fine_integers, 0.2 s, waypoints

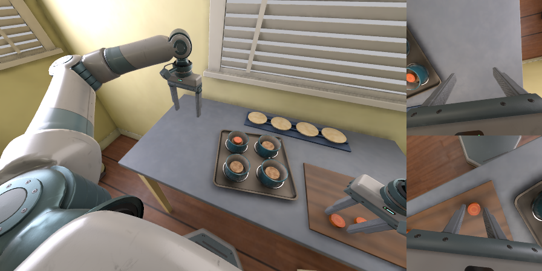R 396 -293 31, 0 0 -100, 47 88 0, 48. L 544 328 127, 0 0 -100, 0 100 0, 103. Base. Camera 126 36 504, 61 31 -73, 45 -89 0
39556,-29255,3147,7676,30463,-1,4849,54428,32796,12713,-8,31380,-53,10261,0,0,0

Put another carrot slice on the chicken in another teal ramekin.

39539,-29260,2299,7674,30459,-9,4849,54397,32794,12726,-8,31381,-70,10261,2,-1,-2
